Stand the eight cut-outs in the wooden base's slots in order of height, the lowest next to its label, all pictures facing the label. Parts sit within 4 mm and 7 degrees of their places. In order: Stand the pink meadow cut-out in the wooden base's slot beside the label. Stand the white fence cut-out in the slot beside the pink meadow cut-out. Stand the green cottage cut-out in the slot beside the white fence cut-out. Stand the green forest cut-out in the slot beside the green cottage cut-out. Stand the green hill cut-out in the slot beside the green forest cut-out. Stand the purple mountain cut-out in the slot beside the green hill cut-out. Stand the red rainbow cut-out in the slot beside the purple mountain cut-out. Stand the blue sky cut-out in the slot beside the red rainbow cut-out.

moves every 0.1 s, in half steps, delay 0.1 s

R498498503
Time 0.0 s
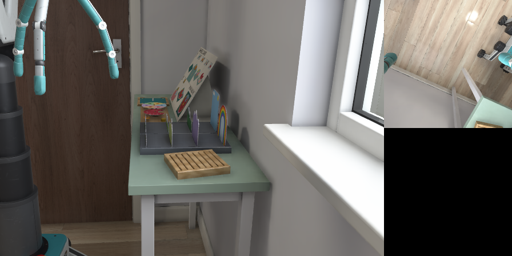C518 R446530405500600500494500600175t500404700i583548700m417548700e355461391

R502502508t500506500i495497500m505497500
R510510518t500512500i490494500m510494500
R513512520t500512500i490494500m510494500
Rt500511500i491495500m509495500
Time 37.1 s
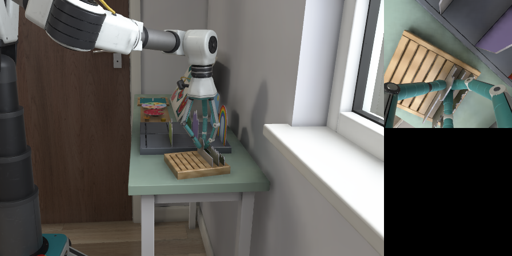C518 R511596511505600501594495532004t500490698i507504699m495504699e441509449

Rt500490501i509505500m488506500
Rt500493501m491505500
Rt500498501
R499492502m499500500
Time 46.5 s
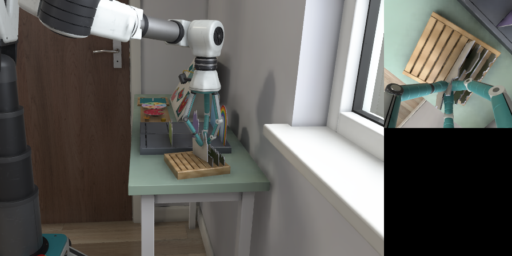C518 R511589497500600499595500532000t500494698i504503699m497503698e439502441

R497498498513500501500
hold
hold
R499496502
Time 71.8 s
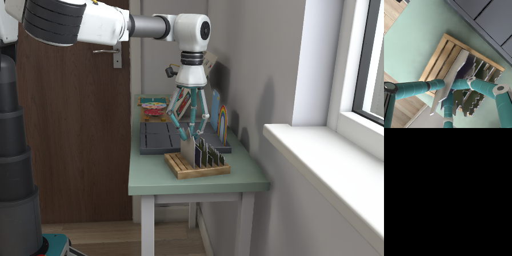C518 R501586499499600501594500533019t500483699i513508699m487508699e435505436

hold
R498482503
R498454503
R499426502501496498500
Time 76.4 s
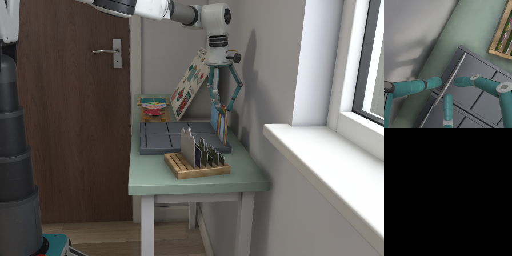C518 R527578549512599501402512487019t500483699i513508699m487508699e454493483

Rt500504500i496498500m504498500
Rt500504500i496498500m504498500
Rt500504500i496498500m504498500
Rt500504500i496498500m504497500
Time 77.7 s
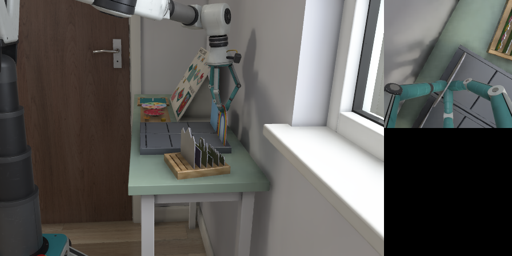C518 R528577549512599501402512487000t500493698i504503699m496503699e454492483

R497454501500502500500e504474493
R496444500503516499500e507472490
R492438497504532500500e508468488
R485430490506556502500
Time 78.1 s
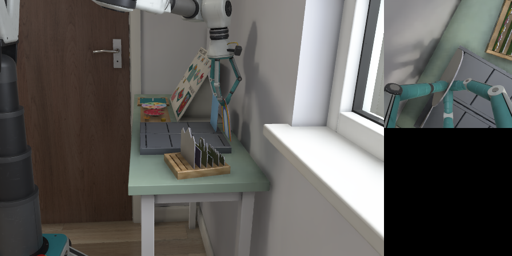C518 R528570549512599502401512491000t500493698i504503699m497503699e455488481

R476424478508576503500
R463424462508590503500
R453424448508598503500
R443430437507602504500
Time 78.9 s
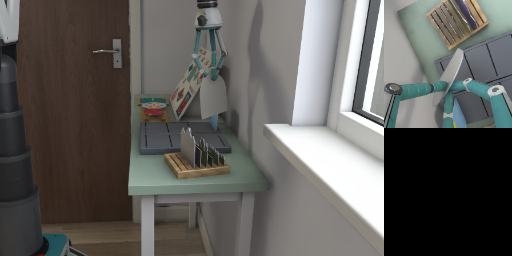C518 R514548532510599499441507580000t500493698i504503699m497503699e451482457

R425454413502606504500e466492413
R427464414502606504500e463494417
R430474417501606503500
R435486420501604503500
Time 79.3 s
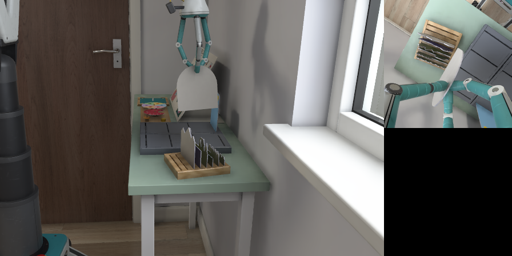C518 R500540515507600496504504600000t500493698i504503699m497503699e446481442

R444498425500604500500
R453520433500604500500
R463540443499604497500
R479574455499602497500
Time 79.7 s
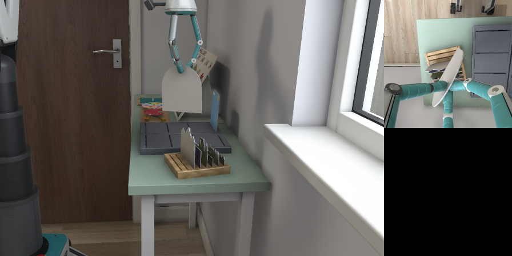C518 R493542504504600493553503585000t500493698i504503699m497503699e439484433

R495602471500596496500
R511620486500580496500e483556496
R522622500500560496500e492554509
R524606506500540496500
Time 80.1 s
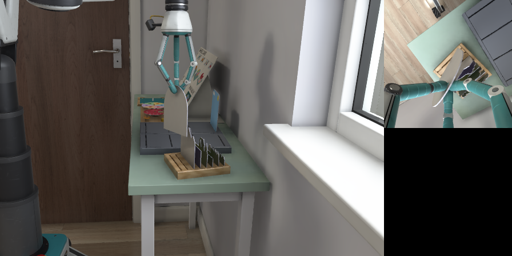C518 R492558499502600492588502547000t500493698i504503699m497503699e437493432

R519584508500526496500
R513550506
hold
hold
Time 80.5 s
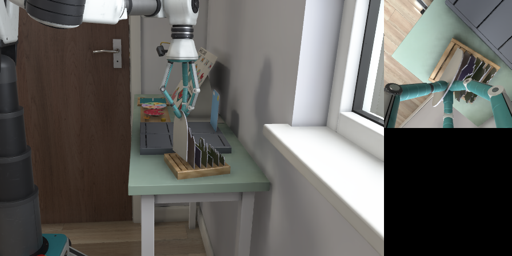C518 R496572500502600492594500533000t500493698i504503699m497503699e437498434

hold
hold
R494498501500502496500
R494500501500502493500
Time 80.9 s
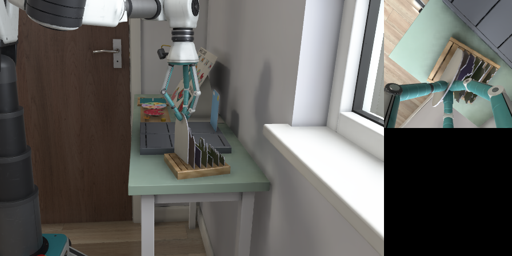C518 R496572500503600492594499533000t500493698i504503699m497503699e437498434

R494504501500502493500
R494508501
R497512501
R498512503
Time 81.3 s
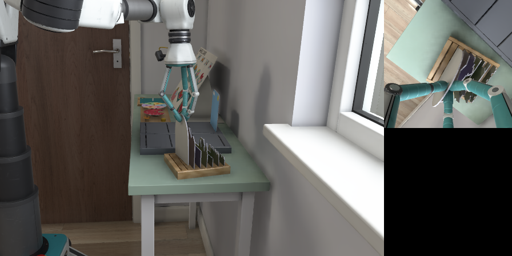C518 R496574500506599492595497532000t500493698i504503699m497503699e435499433

R496510509
R494506513
R496506507504500500500
R500508496511500502500
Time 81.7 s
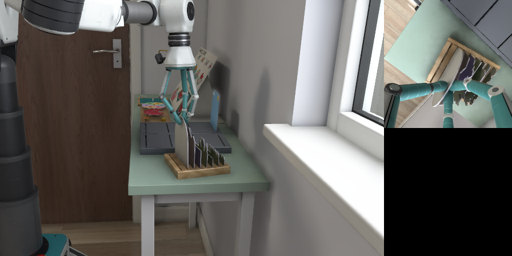C518 R495575501506600493595497532000t500493698i504503699m497503699e435500433

R503510485514500504500
R504510483514500504500
R503508488
R500506493
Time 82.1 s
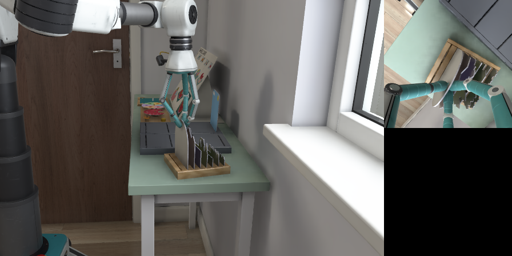C518 R496578499504600500595496532000t500493698i504503699m497503699e433500430

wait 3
Rt500515494i481488490m520488490
Rt500505498i493496497m507496497
Rt500499500i501500500m499500500
Rt500499500i501501500m499501500
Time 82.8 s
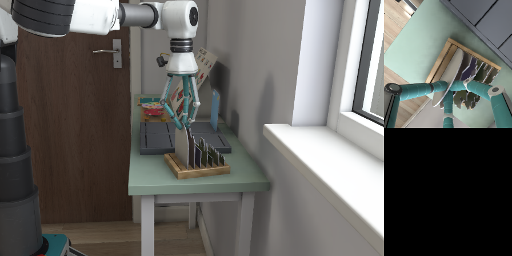C518 R496578499504600500595496532001t500491698i505504699m495504699e432501430

Rt500499500i501501500m499501500
Rt500498500i501501500m498501500
Rt500494500i506503500m494503500
Rt500490501i509504500m491504500
Rt500493501i508504500m492504500
Rt500498500
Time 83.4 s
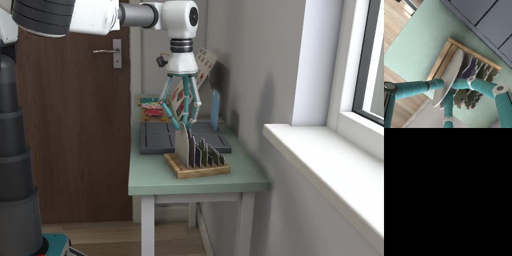C518 R496578499504600500595496532019t500483699i513508699m487508699e432501430

R497494501
R497476501
R499454502500498500500
R500434504500486500500t500499501
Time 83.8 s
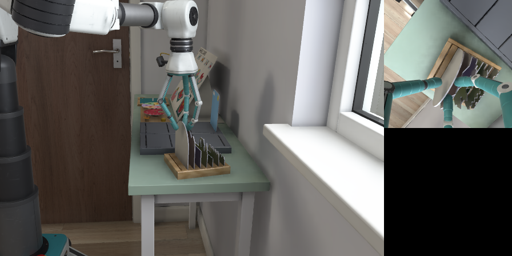C518 R496577498504600500595496532023t500482699i516509699m484509699e432500429

R502424508498470499500
R503420521498446499500e518456505
R508418539497426498500
R516428563496412500500
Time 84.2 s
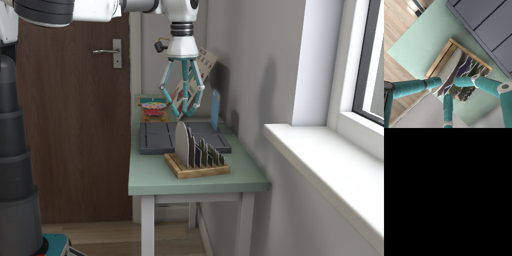C518 R497565500504600501587496550024t500481700i516509699m484509699e435493430

R523442586496402500500
R529458607494398498500
R534468620495396497500
R537478631494396494500
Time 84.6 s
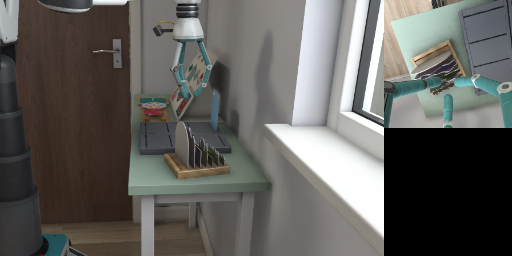C518 R501556514505600501548497588024t500481700i516509699m484509699e444489442

R538486639494396494500e553480613
R540494645494396494500e549478623
R542498649493396493500
R542502649493396493500
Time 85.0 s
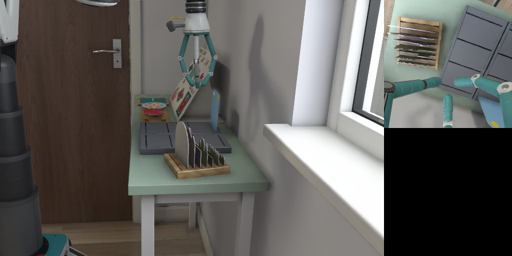C518 R508554537507600501490500599024t500481700i516509699m484509699e453486463

R541508646493396493500
R542510641493396493500
R538514637491396492500
R534518627491396492500
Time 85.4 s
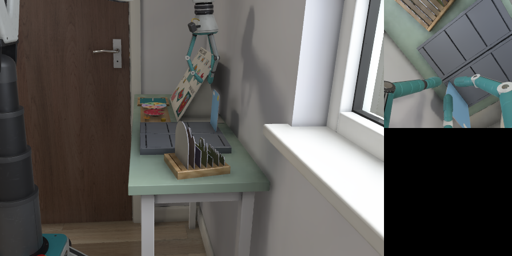C518 R515556561509600501436505577024t500481700i516509699m484509699e456484487

R532522616490396493500
R527526598490398493500
R522530581490400493500
R515536555492412495500e481504585
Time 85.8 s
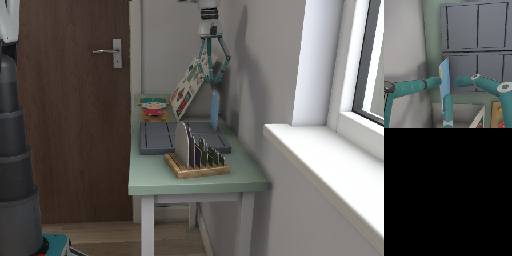C518 R521560579510599501404510528024t500481700i516509699m484509699e453483509

R508540532492426497500
R502542516495452497500
R500544507
R497542501
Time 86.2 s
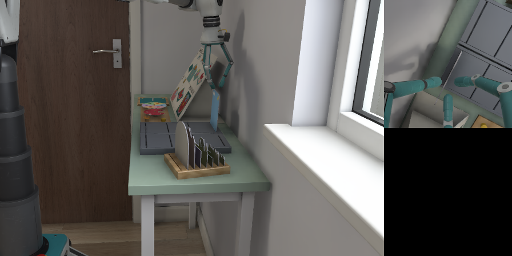C518 R523567585511599502401511489024t500481700i516509699m484509699e451485517

R497538501
R499528502
R499518502
R499510502
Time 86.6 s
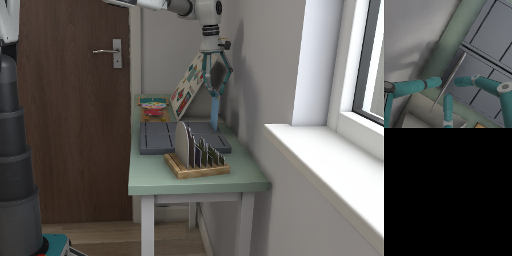C518 R523573585512599502402512487024t500481700i516509699m484509699e450488518

hold
hold
hold
Rt500504500i498499500m502498500
Rt500506500i496498500m504497500
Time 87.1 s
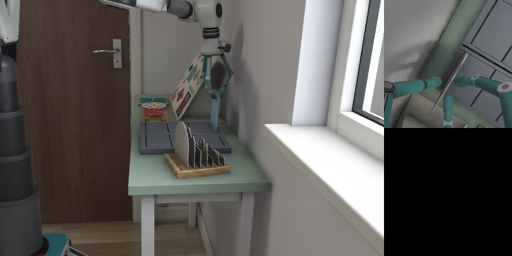C518 R523574585512599502402512487023t500482700i515509699m485509699e450489519

Rt500506500
Rt500506500i496498500m504498500
Rt500506500i496498500m504498500
Rt500506500i496498500m504498500
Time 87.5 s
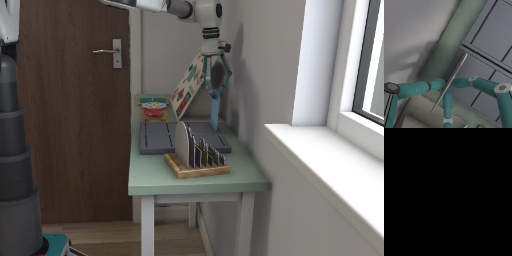C518 R523574585512599502402512487011t500490700i511507699m489506699e450489519

Rt500506500i496498500m504498500
Rt500501499i496497500m504497500
R497496501t500500499i496497500m505496500
R497488501i496496500m505496499
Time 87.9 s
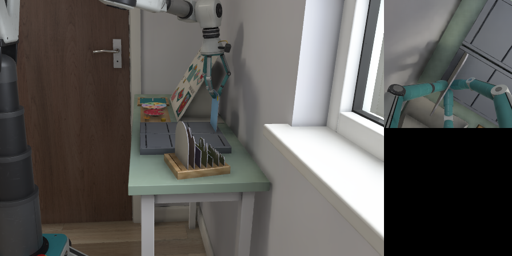C518 R523574585512599502402512487004t500492700i507505700m493505700e450489519

R497478501t500503499i499498499m502498499
R496466500t500511496i489493494m511493494
R496454500t500519492i479488489m521487489
R494440501500508500500t500524490i474484486m527484485
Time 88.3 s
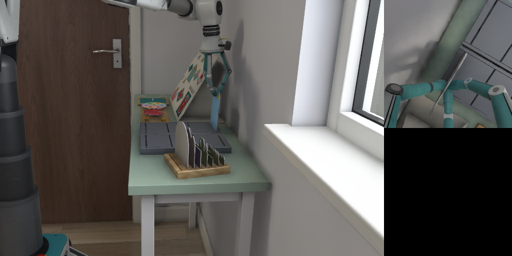C518 R523571585512599502402512487000t500493699i505503699m496503699e451487517

R494424498502520501500t500522490
R492404490504538500500e514454471
R485390476506556502500e518448450
R474386455508574503500t500521491e523444424
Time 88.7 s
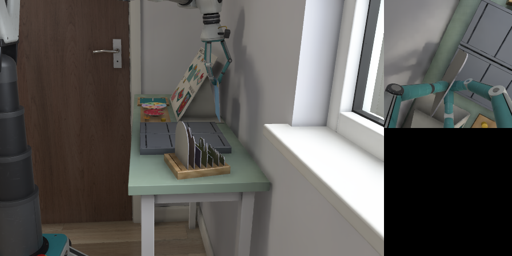C518 R523558584512599502401512501000t500495698i504504699m496504699e453480512

R463392433509588504500
R452406409509596504500
R444420392507600504500
R438434379506600506500
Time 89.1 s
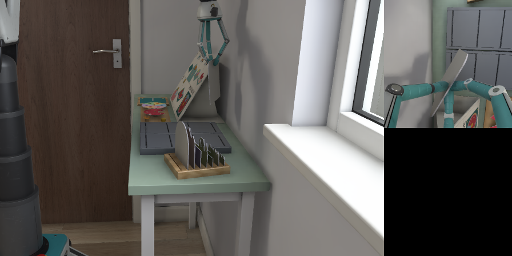C518 R516540570512599501417509554000t500495698i504504699m496504699e457474492

R435446372504598505500
R433458368504596505500e487496365
R431468367503594507500e479498367
R431476364501594506500e473498373
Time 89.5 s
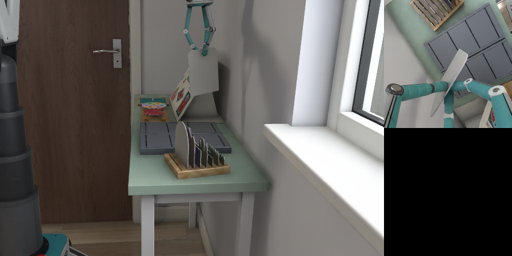C518 R507532551510599499452506587000t500495698i504504699m496504699e455472469

R432486365501594506500e464502372
R433494364501596503500
R435504365501598503500e448494374
R440516368499600502500e445486383
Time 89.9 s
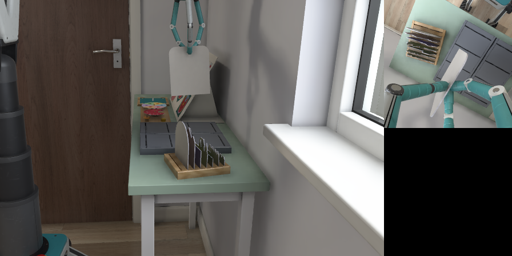C518 R496530528507600496503504600000t500495698i504504699m496504699e449473448

R446528374499600502500e440490390
R456548388498600499500
R466568402499600497500
R484594425500596496500
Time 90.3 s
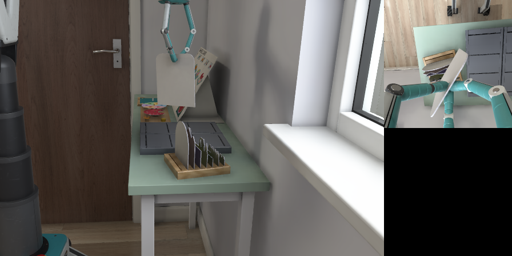C518 R488536507504600493557504582000t500495698i504504699m496504699e440473431

R500616445500590496500
R514626471500574496500
R523624491500556496500
R522604502500538496500e500546512
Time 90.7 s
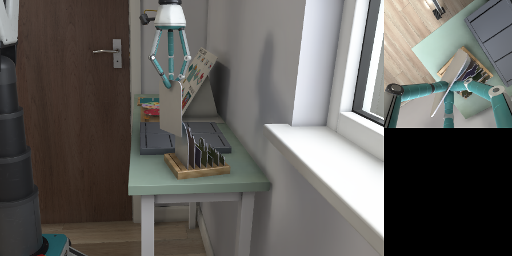C518 R488555498502600492589502546000t500495698i504504699m496504699e436483428

R517580506499522497500
R511546505501512498500
R505522503
hold
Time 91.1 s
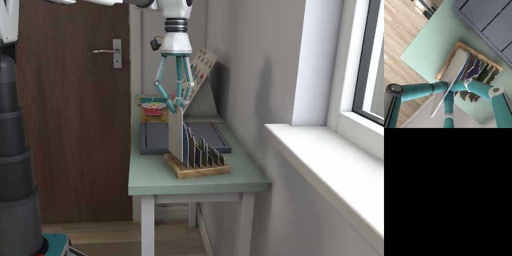C518 R491568499502600492594501533000t500495698i504504699m496504699e437487430

hold
R499498502499500497500
hold
hold
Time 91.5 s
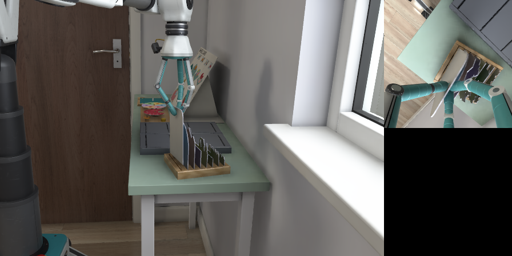C518 R492568499503600492595500533000t500495698i504504699m496504699e437487430

R496496502
R496496502
hold
R496498502
R494502501
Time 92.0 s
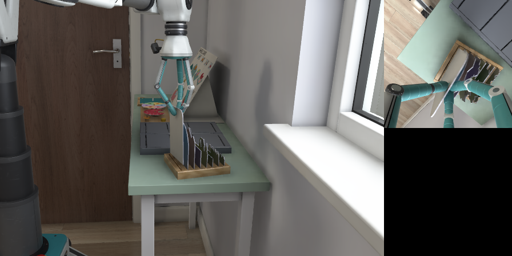C518 R492568499503600492594500533000t500495698i504504699m496504699e437487430

R494506501499498502500
R496510502
R498512503
R497512505
